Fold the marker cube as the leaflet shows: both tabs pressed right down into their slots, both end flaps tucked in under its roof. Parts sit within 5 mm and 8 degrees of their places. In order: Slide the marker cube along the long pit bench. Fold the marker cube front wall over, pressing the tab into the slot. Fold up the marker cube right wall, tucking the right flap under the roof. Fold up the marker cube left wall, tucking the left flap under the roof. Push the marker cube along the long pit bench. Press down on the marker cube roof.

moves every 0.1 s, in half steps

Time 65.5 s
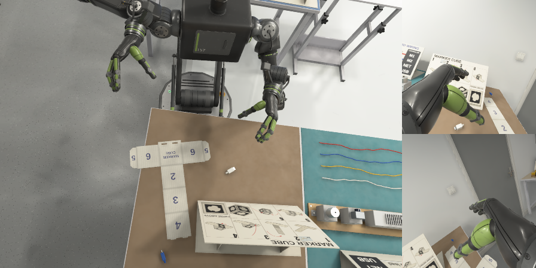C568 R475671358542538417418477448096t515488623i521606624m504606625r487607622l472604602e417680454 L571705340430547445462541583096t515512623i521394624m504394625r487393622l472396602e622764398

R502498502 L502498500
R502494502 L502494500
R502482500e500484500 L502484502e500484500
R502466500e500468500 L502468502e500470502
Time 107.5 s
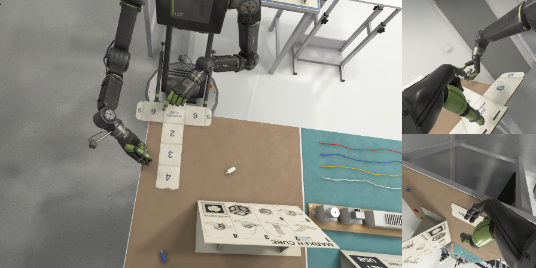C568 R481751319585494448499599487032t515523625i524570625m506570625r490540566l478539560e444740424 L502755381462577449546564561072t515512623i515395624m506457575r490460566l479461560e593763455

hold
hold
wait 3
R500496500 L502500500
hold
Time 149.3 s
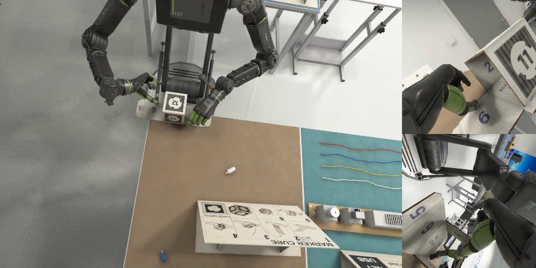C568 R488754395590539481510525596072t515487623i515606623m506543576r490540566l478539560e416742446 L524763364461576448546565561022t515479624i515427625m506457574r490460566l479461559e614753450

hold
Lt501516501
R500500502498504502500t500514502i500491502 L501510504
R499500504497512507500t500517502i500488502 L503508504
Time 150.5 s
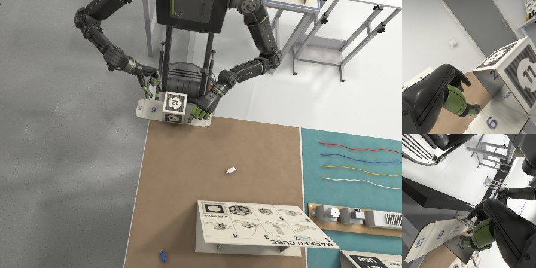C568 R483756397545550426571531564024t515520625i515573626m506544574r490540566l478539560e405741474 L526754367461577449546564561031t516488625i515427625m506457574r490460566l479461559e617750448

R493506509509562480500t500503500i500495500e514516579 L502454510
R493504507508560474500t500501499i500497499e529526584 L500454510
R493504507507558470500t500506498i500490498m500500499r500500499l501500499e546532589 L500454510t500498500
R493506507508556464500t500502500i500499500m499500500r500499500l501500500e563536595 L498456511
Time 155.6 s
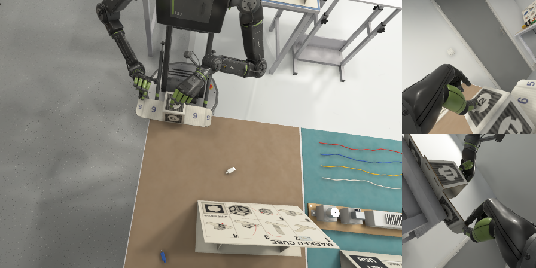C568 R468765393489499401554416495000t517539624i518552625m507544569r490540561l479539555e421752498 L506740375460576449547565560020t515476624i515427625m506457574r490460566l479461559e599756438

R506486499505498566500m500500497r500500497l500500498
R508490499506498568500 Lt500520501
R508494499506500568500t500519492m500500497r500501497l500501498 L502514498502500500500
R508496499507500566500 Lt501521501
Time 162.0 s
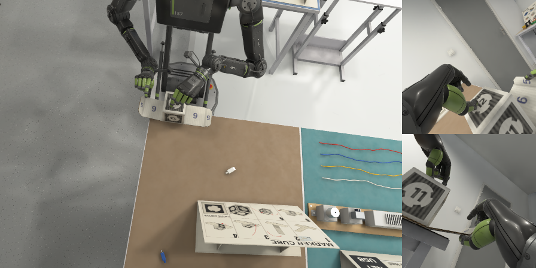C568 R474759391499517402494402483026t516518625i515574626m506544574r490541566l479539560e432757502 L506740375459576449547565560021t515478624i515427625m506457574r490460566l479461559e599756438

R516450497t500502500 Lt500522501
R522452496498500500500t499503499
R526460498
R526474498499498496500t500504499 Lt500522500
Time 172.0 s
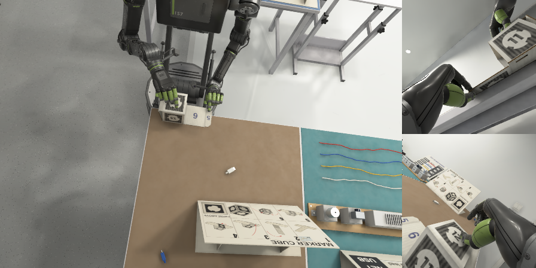C568 R504738375529575441533434433020t515524624i515574625m506544575r490540567l479539559e447765468 L545771385489500401500600500000t515459624i517447626m506457572r490460564l478461558e585763490

Rt499483501 L498494500498498478500m500500497r500500497l501499498e528496497
L496490503497498462500i503520491m500500497l501499498
Rt499482501 L497486505495498448500m500500497r500500497l500500498e550486506
Rt499482501 L495484505495496438500m500500497r500500497l500500498e549484514
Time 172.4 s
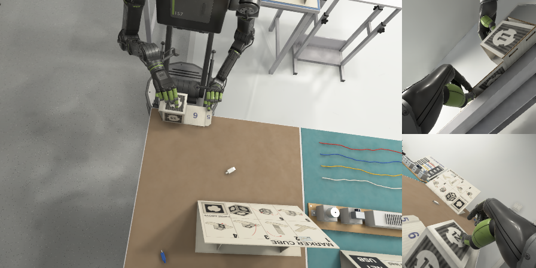C568 R504738375529575441533434433021t515523624i515574625m506544575r490540567l479539559e447765468 L545769386491500400526597498000t515460624i516447625m506457569r490460561l479460555e592762491

Rt499482501 L493484505497496434500
Rt499481501 L493484505496496432500m500500497r500499497l500499498
L490484504496498432500
Rt499481501 L490488502497500434500
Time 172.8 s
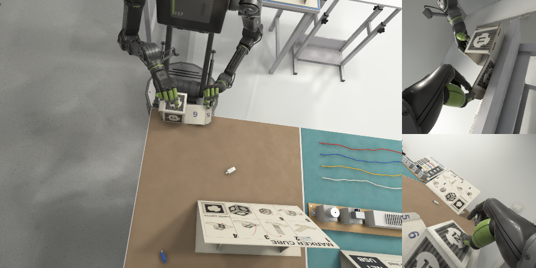C568 R504738375529575440533434433022t515522624i515574625m506544575r490540567l479539559e447765468 L544765387494500400569572496000t516460624i516447625m506457565r490459558l478459553e601757494

L490492500497500434500m500499498r500499499l500499498
Rt500480501 L490496500497500434500
L490496500497502434500
L489498498499502433500i504519492m500499499r499499499
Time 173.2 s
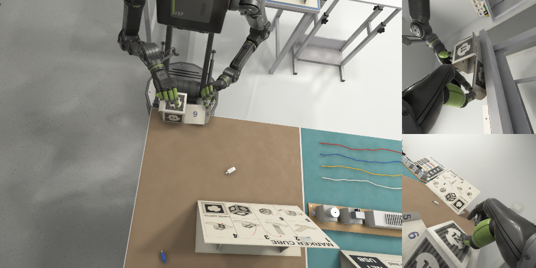C568 R504738375529575440533434433022t515522625i515574625m506544575r490540567l479539559e447765468 L543764387494500400595530494000t517461624i516448625m506456563r490459557l478458551e610753494

L489498498499500433500
Rt500480500 L489498498497500434500
L489498498497500434500
Rt500479500 L489500498499500433500
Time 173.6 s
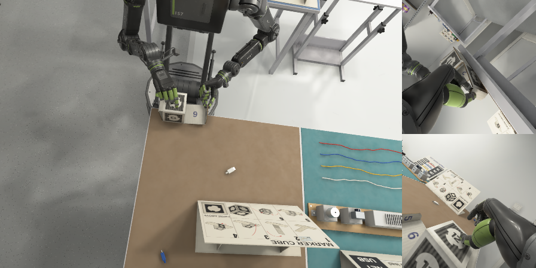C568 R504738375529575440533434433022t515521625i515574625m506544575r490540567l479539559e447765468 L541764387493500400599487494000t517461624i516448626m506455563r490458556l478458551e619750487

L489500498499500433500t499480491r500499500e529492436
L491502497498500440500e514500441
L493502497498500452500e504504453
L496502499500500467500t499489496i502511496
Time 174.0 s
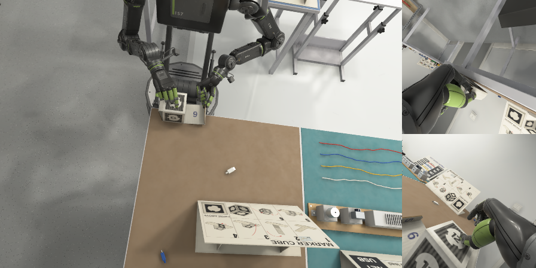C568 R504738375529575440533434433023t515521624i515574625m506544575r490540567l479539559e447765468 L540764388493499400580441495000t518460624i516448626m506455563r490457556l478458551e622749476

Rt500479500 Lt499499500i500501500r500501500
L498500498501500496500t499502500i500498500
Lt498504500i499496500
Lt498509500i499490499m500501502r500500502l500501501
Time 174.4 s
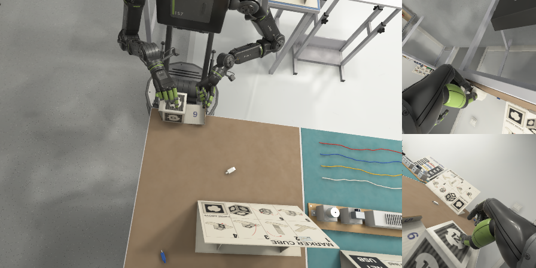C568 R504738375529575440533434433023t515521625i515574625m506544575r490540567l479539559e447764468 L540764388493500400576435495000t519464625i516447626m506455563r490458556l478458551e622750473

L497500496t496510500i498484499m500501506r500500504l500501504
Lt495510499i498482497m500502507r500501503l500501503
Lt495507499i499486497m500501507r500501506l501502505
Lt499500500i500498500m500500505l500500503
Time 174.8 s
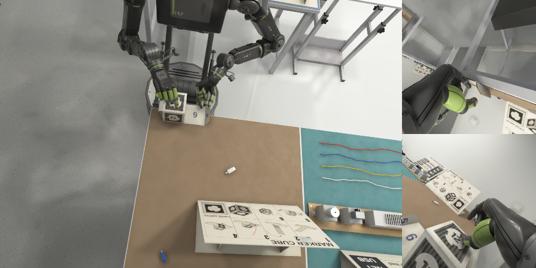C568 R504738375529575440533434433023t515521625i515574625m506544575r490540567l479539559e447764468 L539764387493500400576436495015t515475624i515433623m506457570r490459560l478460554e622750473

L500502498t501496500m500501503r500501504l500500503
Rt501479499 Li500501503m500500502r500500502l500500502
Li500502502m500500502r500500502l501500502
Lt500499500i500503501r500500502
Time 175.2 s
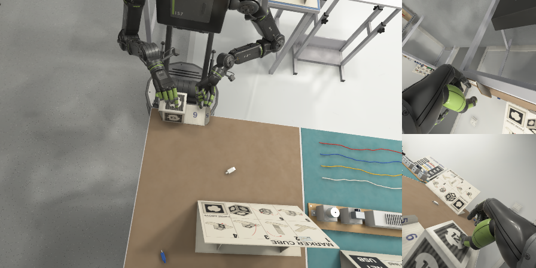C568 R504738375529575440533434433024t515520624i515574625m506544575r490540567l479539559e447764468 L539764388493500400576436494011t515471624i515433626m507457573r490460565l478460558e622750473

Rt500480500 Ll501500501
Rt500481500 L501500504t499509500i500492500
Rt500482500 L500498514t500509500i500492499l500501501
Rt500484501 L500500524501500504500
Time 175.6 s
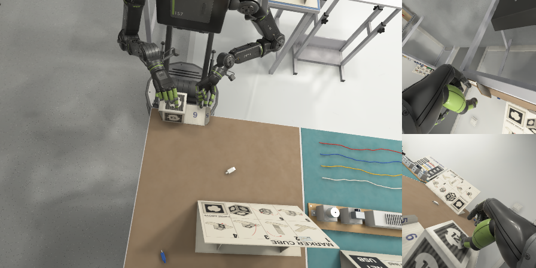C568 R504738375529575440533434433024t515520623i515574625m506544575r490540567l479539559e447764468 L540764389493500400576436495019t515477624i515430626m507457574r490460566l479460559e622749475

Rt500485501 L500500533502500510500i500496499
Rt501486501 L499500531502498526500i500499500
L497502519507496550500
L495504507509496565500
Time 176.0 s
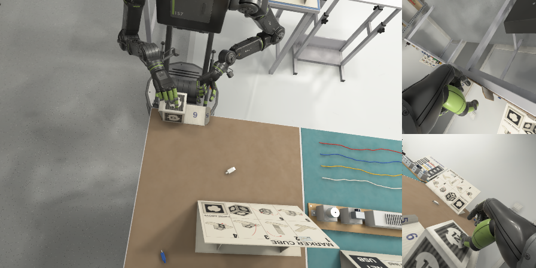C568 R504738375529575440533434433023t515521623i515574625m506544575r490540567l479539559e447764468 L540764395494502400588453494023t515480624i515426625m507457574r490460566l478461560e622748486

L496504501511496573500
L496504501511496575500
Rt500485502 L496504501511496575500
Rt500486502 L496502499511496577500
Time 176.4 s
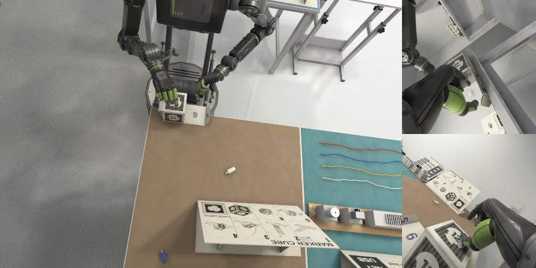C568 R504738375529575440533434433022t515521623i515574625m506544575r490540567l479539559e447764468 L539766395495509401600507495023t515480624i515426625m507457574r490460566l478461560e612749499

L496502499511496577500
L496502499509494576500e449516519
L496504501509494576500
L498504498511494575500
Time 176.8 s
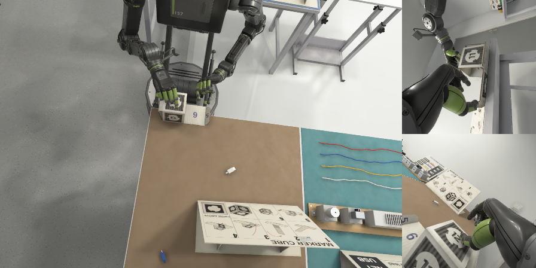C568 R504738375529575440533434433022t515522623i515574625m506544575r490540567l479539559e447764468 L538766396492514401579561502023t515480624i515426625m507457574r490460566l478461560e601753504

L498504498511496575500
Rt500485502 L496502499511496575500
L496504499511494575500
L496504499511494575500e455514498
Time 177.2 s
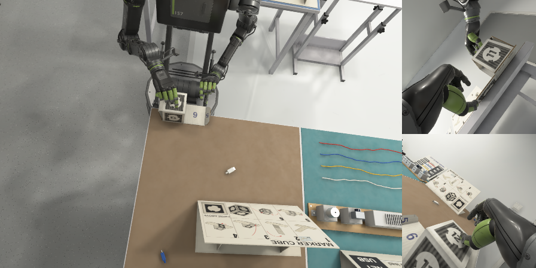C568 R504738375529575440533434433022t515522624i515574625m506544575r490540567l479539559e447764468 L538767396487517402534593511023t515480624i515426625m507457574r490460566l478461560e591756505

L496504499511496575500e481514483
Rt500484501 L498504498510496569500e501514473
Rt500483501 L500504498507496554500e509512472
L500502498506498535500e508508478
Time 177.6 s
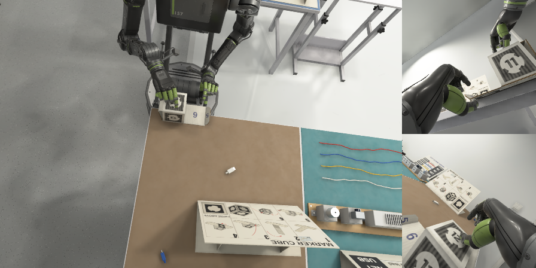C568 R504738375529575441533434433021t515522624i515574625m506544575r490540567l479539559e447765468 L537768396481516403485597519023t515480624i515426625m507457574r490460566l478461560e589759500

L500502498
Rt500482500
hold
L500498498500498500500
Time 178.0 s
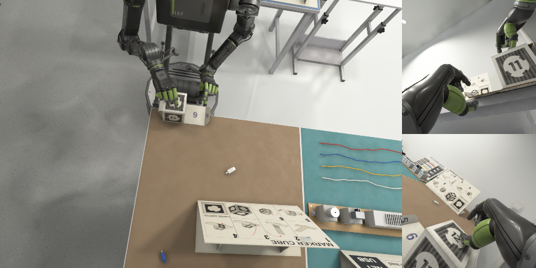C568 R504738375529575440533434433022t516522624i515574625m506544575r490540567l479539559e447765468 L537769396480516403478595520023t515480624i515426625m507457574r490460566l478461560e590759499

hold
L500500498
Rt499482501 L499500492
L498500478500502500500
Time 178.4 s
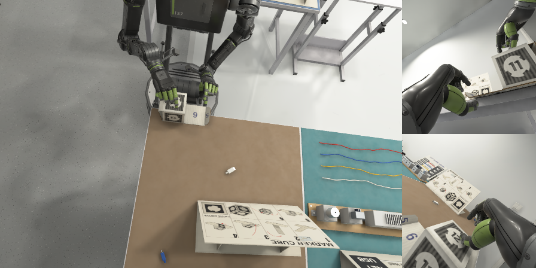C568 R504738375529575440533434433022t515521624i515574625m506544575r490540567l479539559e447765468 L537768396481516403478595520023t515480624i515426625m507457574r490460566l478461560e589760499

L498502466
L497502458
L499498460501500496500
L503494471500500486500
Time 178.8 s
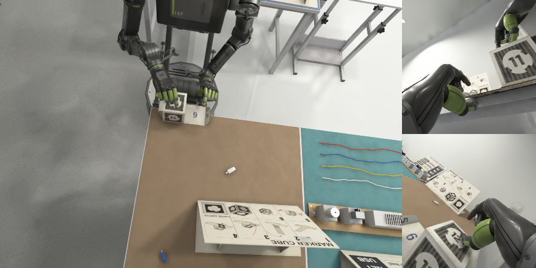C568 R504738375529575440533434433022t515521624i515574625m506544575r490540567l479539559e447765468 L536768388480516403479596520023t515480624i515426625m507457574r490460566l478461560e587762493

L505490485500500478500
L507484493499502472500
L506474497500502476500
L502462498500500488500
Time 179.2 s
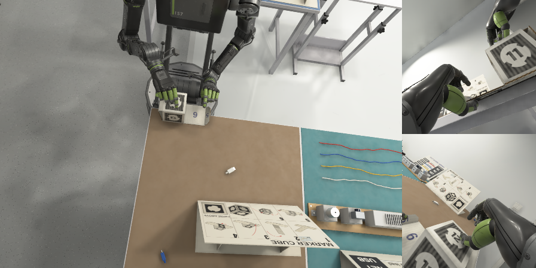C568 R504738375529575440533434433023t515521624i515574625m506544575r490540567l479539559e447765468 L538765386482519403496598520024t515480624i515426625m507457574r490460566l478461560e591761494

L494454499
L487450498
L482452499e487500508
L476456500t499497500
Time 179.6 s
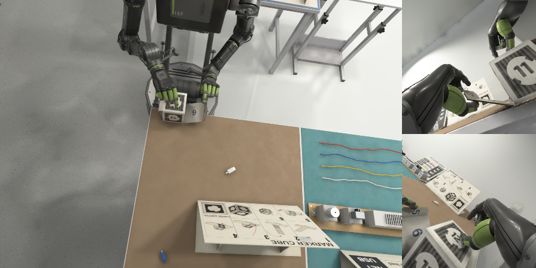C568 R504738375529575440533434433022t515521624i515574625m506544575r490540567l479539559e447765468 L535755387483519403498598520025t515482624i515426625m507457574r490460566l478461560e589760497

L474464501
L476480500499500504500t500496500
L480494499499500508500
L484506499500500512500
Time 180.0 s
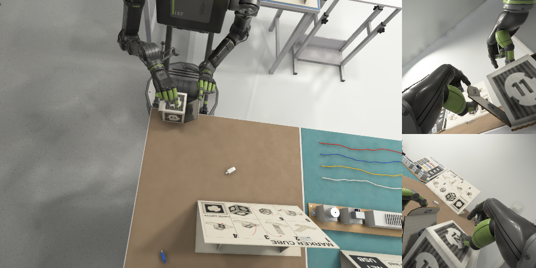C568 R504738375529575440533434433023t515521624i515574625m506544575r490540567l479539559e447765468 L530750387483518403495598519023t513480624i515426625m507457574r490460566l478461560e584761497

L486512498502500510500t502498500i500501500
L484514499502502502500t503499500i500503500
L482516499501502494500t504498500i500502500
L483514497500500490500t503496499i501506499m500500499r500500499l501500499
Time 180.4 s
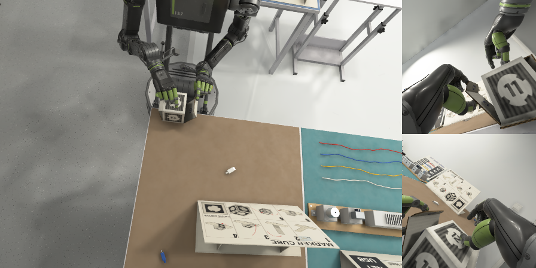C568 R504738375529575440533434433023t515521624i515574625m506544575r490540567l479539559e447765468 L528752387482518403493598519023t514478624i514424626m507457574r490460566l478461560e582762496

L485512496500500490500t502494499i501507499m500500497r500500497l501500497
L486514498501500492500i501507499
L486514498501500492500m500500497r500500497
Rt500483501 L484508499502502487500m500500497r500500497l500500498
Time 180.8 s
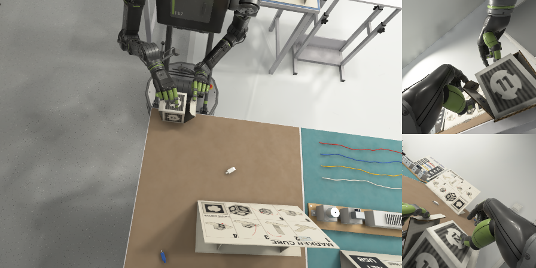C568 R504738375529575440533434433023t515521624i515574625m506544575r490540567l479539559e447765468 L525754388484518403499598518017t512472623i515424625m507457571r490460563l479461557e581762496

L484504499501502482500t503501501i501505500m500500497
L484502499500500478500t503503501i500504500r500499498l500499499
L484502499501500480500i500503500
L485500496502500486500t503503501m500500501r500499501l500499501
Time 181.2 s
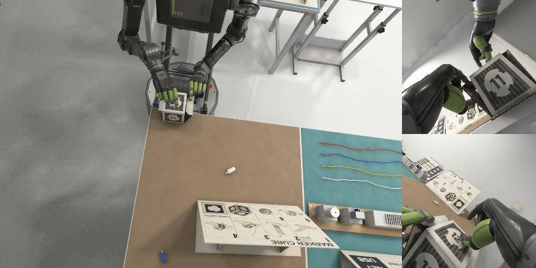C568 R504738375529575440533434433023t515521624i515574625m506544575r490540567l479539559e447765468 L522754388486519403512598518019t512473624i515423626m507457568r490460561l479460555e580762496

L487500496501500496500i501503500m500500502
L491498497501502506500m500500503r500500502l500500502
L493496497500502514500t504502500
L495494497501500520500t504503500i500502499m500500502r500500502
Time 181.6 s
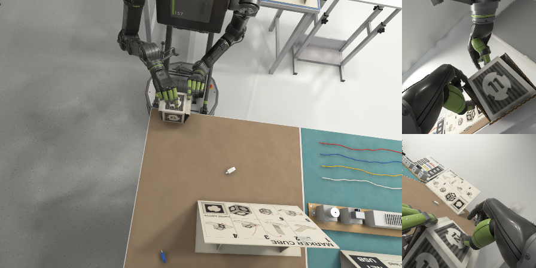C568 R504738375529575440533434433023t515521624i515574625m506544575r490540567l479539559e447765468 L520753388485519403511598517021t511476624i515423626m507457571r490459563l478460557e579762496

L497492496499500520500t504509500i500497499m500500503r500500502l501501502
L500490498497500517500t504509501i500495500r500500502l501501502
L502492498496500513500t505509500r500500502l500500502
L504494497t507506500l500500501
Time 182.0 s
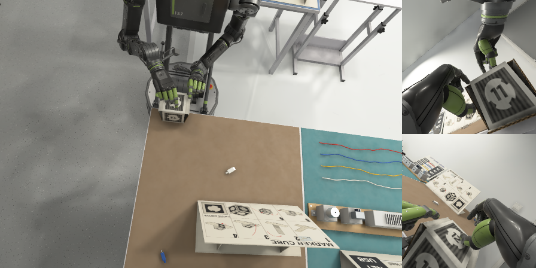C568 R504738375529575440533434433023t515521624i515574625m506544575r490540567l479539559e447765468 L521751388484515403499599516031t510485624i515420625m507457574r490459565l479461559e578763495

L508496497499500504500t507505500r500501501
L514496498t507504501
L520496497t506503501
L522496496
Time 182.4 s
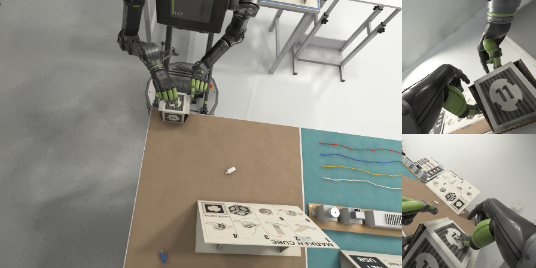C568 R504738375529575440533434433023t515521624i515574625m506544575r490540567l479539559e447765468 L523750388483515402498599515037t518490625i515419626m507457574r490460566l479461560e580762495

L518496497t499498500
Lt497497500
hold
Lt498498500
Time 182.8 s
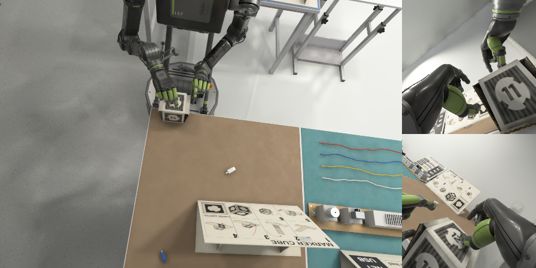C568 R504738375529575440533434433023t515521624i515574625m506544575r490540567l479539559e447765468 L525750388483515402498599515034t516487625i515419626m507457574r490460566l479461560e581762496

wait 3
L503502495
hold
hold
L500500498
hold
Lt500496500i500505500
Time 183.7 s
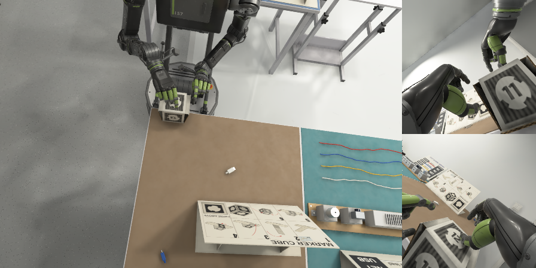C568 R504738375529575440533434433023t515521624i515574625m506544575r490540567l479539559e447765468 L526750387483514402497599515034t515487625i515419626m507457574r490460566l479461560e581762495

Rt500482501 L501498496502504500500
L503496495504506499500t500496500i500505500
L507492493508512497500t500496500i500504500
L510490488511516494500t500499500
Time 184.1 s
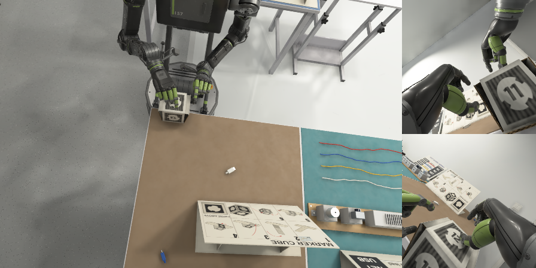C568 R504738375529575440533434433023t515521624i515574625m506544575r490540567l479539559e447765468 L526749387479518404499598518027t515483625i515425626m507457574r490460566l479461560e584762495

Rt500482501 L514484485512520490500t500490498i501511498m500500499r500499498l500500499
L515482483512524488500t500497499i500504499m499500500r500499500l501500500
L513482483512526486500t500499500i500499500m500500501l500500501
R501512496 L509484482513526483500r500500501l500500501
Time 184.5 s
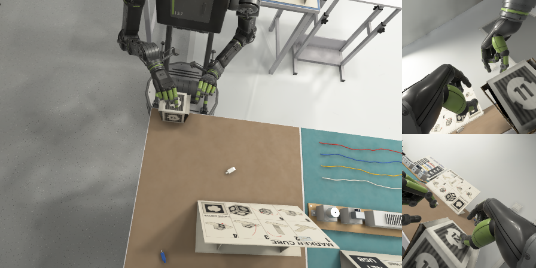C568 R504738375529575440533434433023t515521625i515574625m506544575r490540567l479539559e447765468 L529746384465528411512596526019t515478624i516431625m506457574r490459566l479461559e593761493

R500510498 L505488481513526481500
R500508498 L501490480513526481500
R500508498 L495492481513526483500
R500506498500500500500 L491494481515524483500
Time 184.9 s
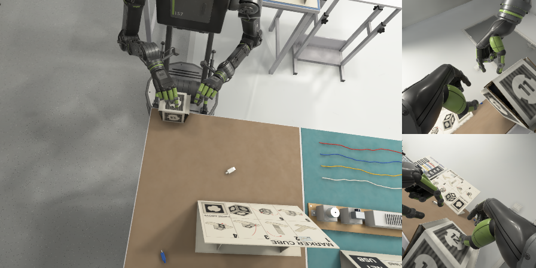C568 R504737375529575441533434433024t515519625i515574625m506544575r490540567l479539559e447765468 L528744381453542422530590531023t515480624i515427625m507457575r490459566l479461560e600760485

R498504500 L491494481520520484500e484514464
R498504500t500485500 L491494481522516486500e466518465
R498504498 L491494483523512490500e460516466
R498504498t499488499 L493496485521506494500e460514470
